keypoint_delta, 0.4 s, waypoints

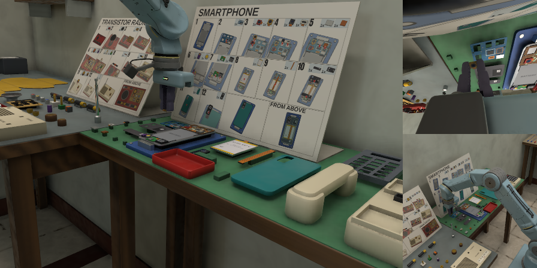R -82 170 835, 0 100 0, 72 0 -69, 12. Camera 222, 1 28 96, 100 -4 0

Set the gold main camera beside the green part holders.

R464520538503499497497500503
